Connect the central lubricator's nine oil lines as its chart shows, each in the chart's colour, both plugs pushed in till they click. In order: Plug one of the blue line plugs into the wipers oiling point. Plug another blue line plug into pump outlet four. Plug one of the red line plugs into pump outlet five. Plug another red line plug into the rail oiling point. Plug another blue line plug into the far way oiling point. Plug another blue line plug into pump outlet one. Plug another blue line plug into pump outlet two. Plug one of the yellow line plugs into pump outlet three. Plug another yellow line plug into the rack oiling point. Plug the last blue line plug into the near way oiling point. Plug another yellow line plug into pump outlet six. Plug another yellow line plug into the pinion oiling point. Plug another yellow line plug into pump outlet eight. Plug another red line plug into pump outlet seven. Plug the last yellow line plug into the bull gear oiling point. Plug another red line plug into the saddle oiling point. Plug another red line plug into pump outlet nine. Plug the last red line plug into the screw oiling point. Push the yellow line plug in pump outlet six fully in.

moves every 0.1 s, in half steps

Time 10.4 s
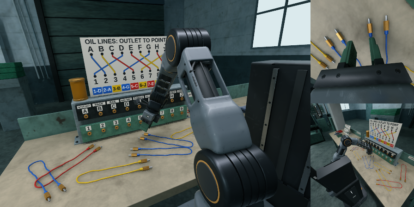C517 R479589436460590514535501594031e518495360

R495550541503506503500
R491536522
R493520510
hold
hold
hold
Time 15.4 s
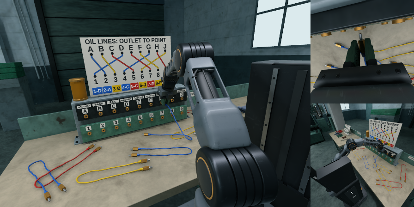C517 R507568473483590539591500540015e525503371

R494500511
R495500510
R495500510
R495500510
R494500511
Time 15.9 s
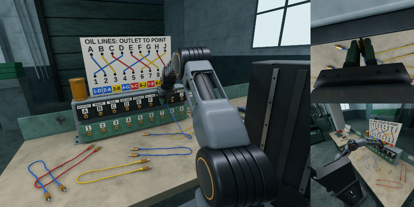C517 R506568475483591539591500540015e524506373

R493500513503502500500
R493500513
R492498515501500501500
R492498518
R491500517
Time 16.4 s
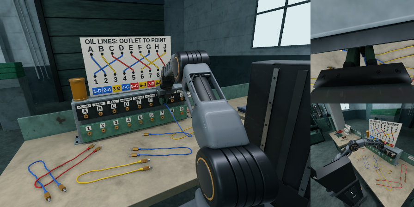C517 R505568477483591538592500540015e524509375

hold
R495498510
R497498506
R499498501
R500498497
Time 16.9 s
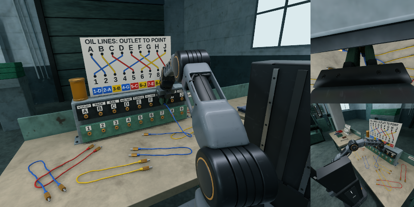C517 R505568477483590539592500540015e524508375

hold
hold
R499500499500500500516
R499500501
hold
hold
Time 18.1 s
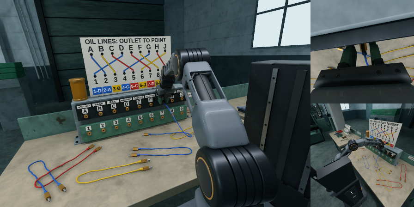C517 R505565476483590540592500540031e524507374

R492442471500484500500
R477436458500472500500
R455458446500462500500
R441490440500454500500
R441534443499446501500
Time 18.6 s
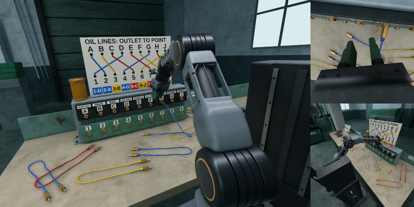C517 R494556463471590532573499568031e523498365

R451570450499440501500
R462596462499436501500
R470608471500434500500
R479610478500440500500
R484606483499446501500
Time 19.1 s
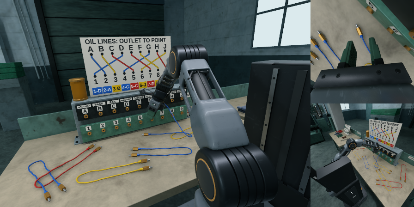C517 R486580455458590512528500596031e521504371

R485592490499458501500
R486572494501472501500
R487550495501486501500
R490532498500496500500
R494516500
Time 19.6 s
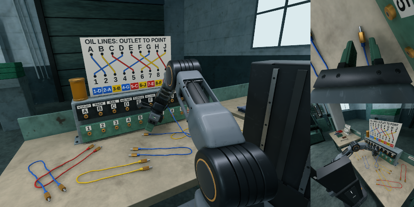C517 R482599453456590501504500600031e519515379

hold
hold
hold
hold
R494510500500498500500
R489522500
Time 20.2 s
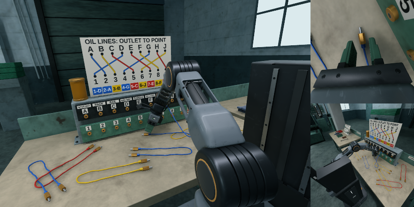C517 R481601453456590501503500600031e518516379

R486528500501498499500
R489528500501498499500
R492518500
R494510500
R497504500
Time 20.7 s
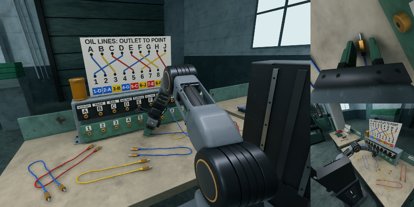C517 R478606453457590501502500600031e516519381

hold
hold
R500500500500500500469
hold
hold
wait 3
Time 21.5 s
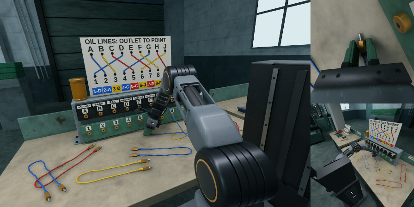C517 R478606453457590501502500600016e516519381

hold
hold
hold
hold
R500478500
R499452499500506500500
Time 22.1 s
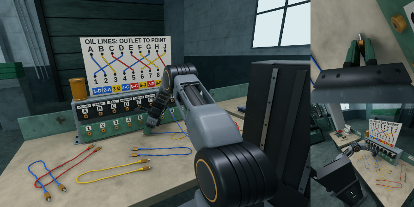C517 R478603454457590502503500600015e516518380

R493424498500530500500
R487406498500554500500
R479406495499568499500
R469418491499572499500
R457442483500568500500
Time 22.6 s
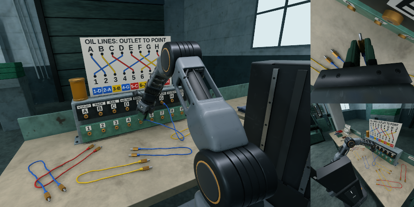C517 R472580452464590524556500583015e515502368

R447468479500564500500
R446500477500560500500
R450526482500554500500
R461550493500548500500
R472562505500542500500
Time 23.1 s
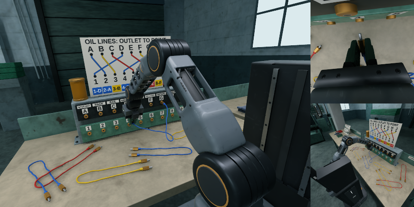C517 R459585448481590539589500545015e506500362

R483554511500526500500
R491536511
R497516506
hold
hold
hold
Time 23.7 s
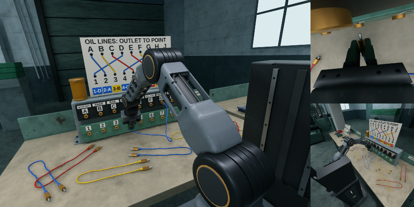C517 R458592450484590540593500538015e502506365

hold
R500500503
R500500506
R498500507
R498500507
R498500507
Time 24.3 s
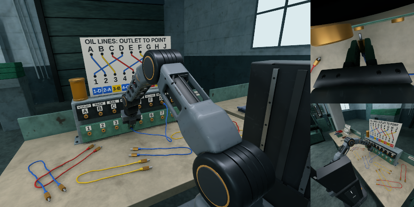C517 R457592451484590540592500538015e502507366

R497500508
R495500510501500501500
R495500510
R495500510
R494500511
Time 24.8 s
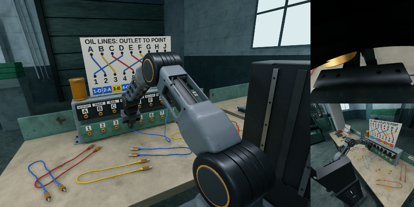C517 R456592454483590540592500538015e501509368

R494500514
R494500514
R494498514
R491498517
R492498518
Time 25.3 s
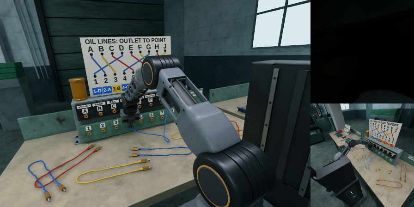C517 R455592456484591539592500538015e501511369

hold
R499500501500500500500
hold
hold
hold
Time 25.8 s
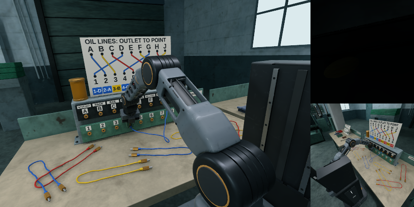C517 R455592456484590540592500538015e501511369

hold
hold
R501498499501500501500
R503498494
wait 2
R501500499499500499516
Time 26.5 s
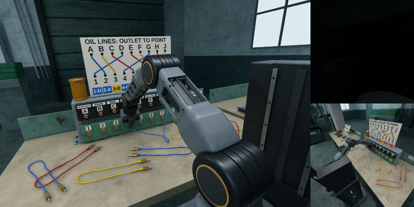C517 R455592456483590541592500538015e501510369

R500500503
hold
hold
hold
R499500501
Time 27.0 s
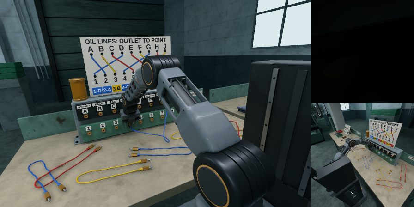C517 R455592456483590541592500538031e501511369

hold
hold
R499480490
R495464477499502499500
R474464461500510500500
R446480449500518500500
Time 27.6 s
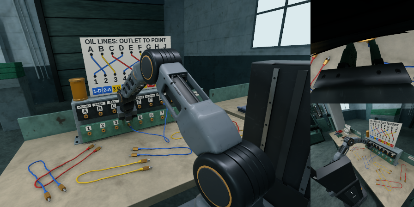C517 R451586450485590541594500533031e500506365

R418494440499526499500
R402500433499534499500
R395506432500538500500
R393510430500540500500
R397516432500538500500
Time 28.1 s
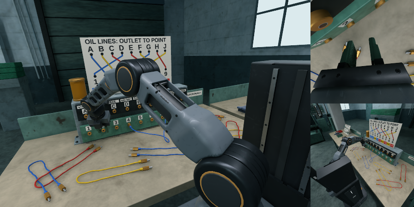C517 R423587432500590543600500500031e485512357

R403522435500534500500
R422538452500528500500
R446550474501520501500
R472548494
R490536504500502500500
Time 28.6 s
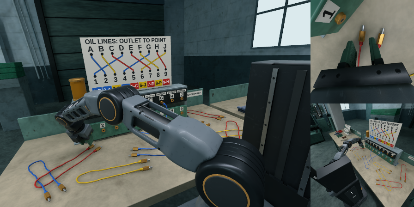C517 R407598423508590543598500481031e471530355

R498518507
hold
hold
hold
R503510506499500501505
R504522510
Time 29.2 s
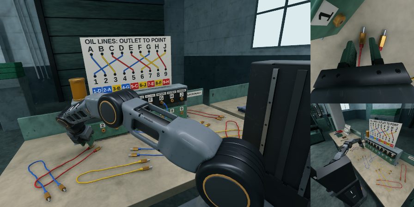C517 R408600424508590543598500481031e470533356

R504526513
R502524511501498501500
R503518509
R500510506
hold
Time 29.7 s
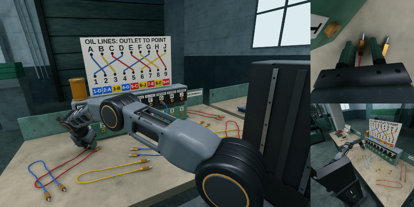C517 R408606427507590543598501482036e470537357

hold
R500500500500500500464
hold
hold
hold
hold
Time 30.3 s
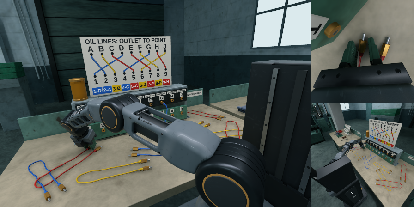C517 R408606427507590543598501481027e470537358

hold
hold
hold
hold
hold
R504480499
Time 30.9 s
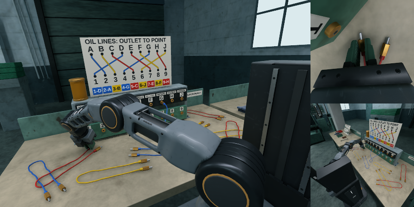C517 R408606427507590543598501482015e470537358

R509452497
R521420494500494500500
R537402490500488500500
R553394492499484499500
R568398496499480499500
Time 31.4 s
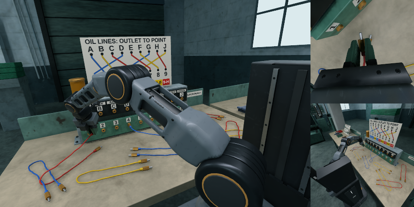C517 R416584425504590543599501490015e479515354

R583414507499478499500
R597430516499478499500
R605450527499476499500
R609466537500476500500
R609486546500476500500
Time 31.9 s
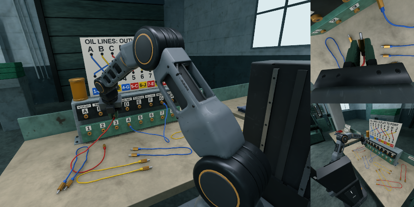C517 R446567432493590543599501515015e499495349

R609502551499476499500
R603520557499476499500
R593538561501478499500
R577558565501480499500
R559572563500482500500
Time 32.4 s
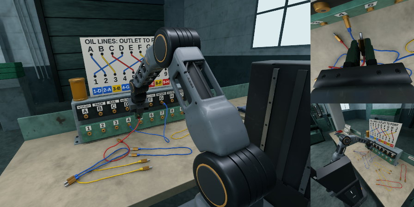C517 R471577448485590540594500535015e511494357

R537574553500486500500
R517568542501490499500
R502552528
R495534518
R497516508
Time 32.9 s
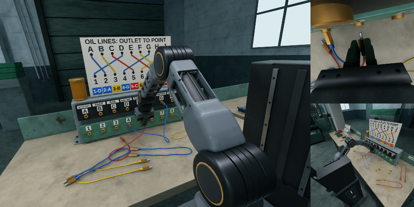C517 R475592457483590539591500541015e510504368

hold
hold
hold
hold
hold
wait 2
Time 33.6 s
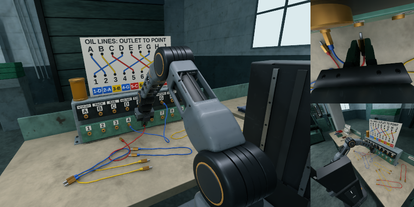C517 R475592457483590539591500541015e510505368

hold
hold
hold
R497502503501498501500
R497502506501496501500
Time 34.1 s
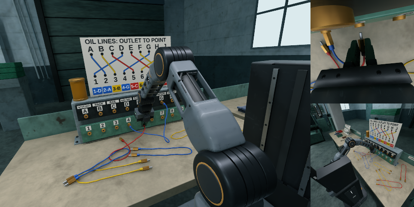C517 R474592457482590540591500542015e510505369

R498500507
R497500506
R496500507
R495500510
R495500510
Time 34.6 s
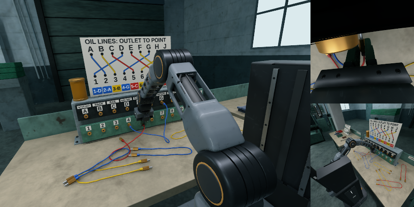C517 R473592459482590540591500542015e510507370

R495500510
R494498511
R493498513
R494498514
R494498514
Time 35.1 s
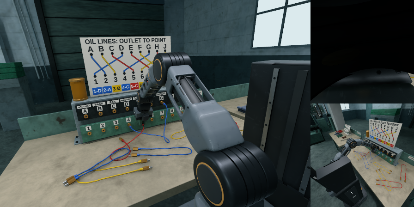C517 R472592461482590539591500542015e509509372

R492498515
R491498517
hold
hold
R496498507
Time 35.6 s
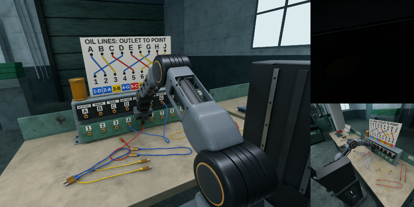C517 R472592463482591538591500542015e508510373

R497498503
R500500500
R500500497
R502500496
hold
hold
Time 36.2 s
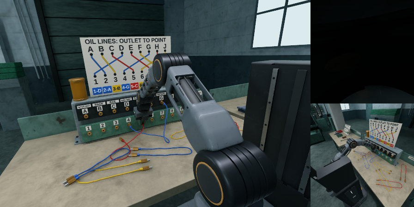C517 R472592463482590540591500542015e509509372

R500500500500500500517
R497500503
hold
hold
hold
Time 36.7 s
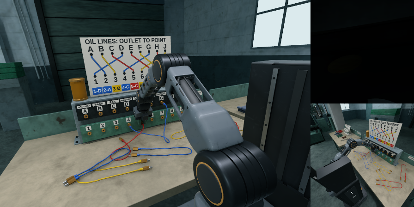C517 R472592463482590540591500542027e509510372

hold
hold
R505484490
R508468473500498500500
R506464439500494500500
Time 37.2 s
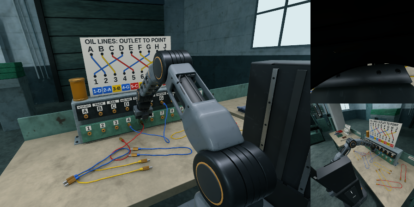C517 R472589460481590540590500543032e510506369

R497474412499488499500
R467488407499482499500
R436504415500480500500
R414520438500480500500
R408532463497480500500
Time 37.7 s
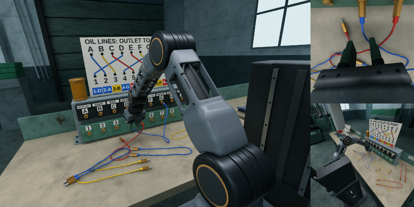C517 R460587439476590537583499556032e507497358

R424546489497486500500
R447552508500490500500
R471544513
R486530511
R494514505
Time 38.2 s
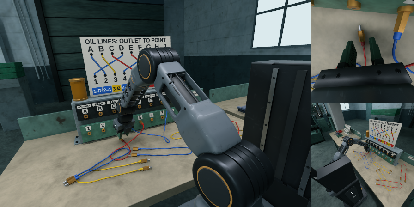C517 R447599439473590534578499563032e499506363

hold
hold
R496512504499498501500
R491524511
R490528512
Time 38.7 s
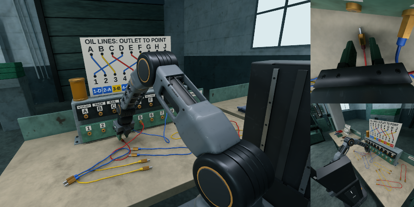C517 R446602441472590533577500564032e498509365

R493526510
R494518505
R496510504
hold
R500502500
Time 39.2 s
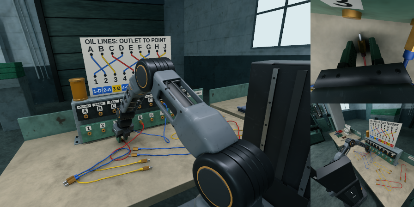C517 R444606442472590533577500564032e496512367

R500502500500498500469
hold
R500500500500500500500
hold
hold
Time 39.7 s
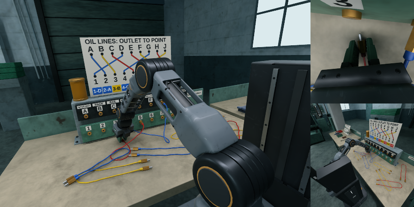C517 R444606442472590533577500564017e496512368

hold
hold
hold
R501480499
R503454494500502500500
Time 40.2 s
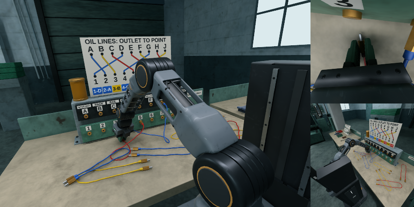C517 R444606442472590533577500564015e497511367

R508422482500508500500
R511402471500516500500
R512390464499522499500
R511390462499526499500
R501402477499524499500
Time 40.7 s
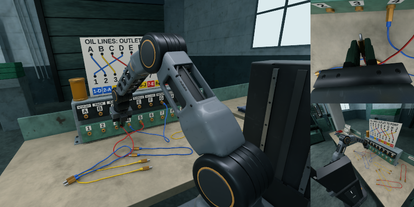C517 R447578434478590537586500551015e503496354

R486420500499518499500
R475452529499514499500
R472480549500510500500
R477500546500506500500
R485508531
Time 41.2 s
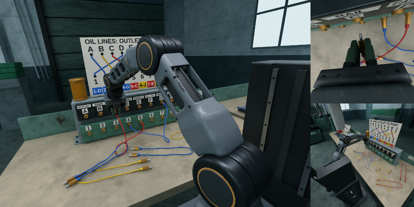C517 R442567440483590539592500540015e499499356

R492506515
hold
hold
hold
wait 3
R499498501
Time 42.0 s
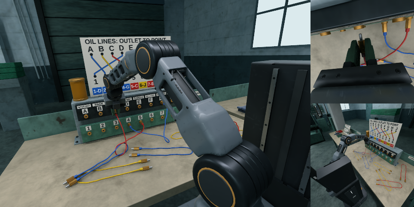C517 R441568443483590539592500540015e498501358

R497498503
R497500506
R498500507
R497500508501500501500
R495498510
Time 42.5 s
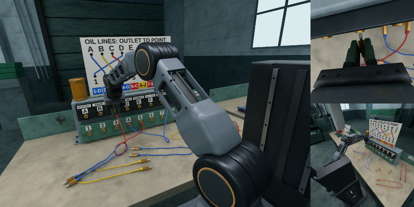C517 R440568445483590540592500540015e498502359

R495500510
R495500510
R494498511
R493498513
R494498514
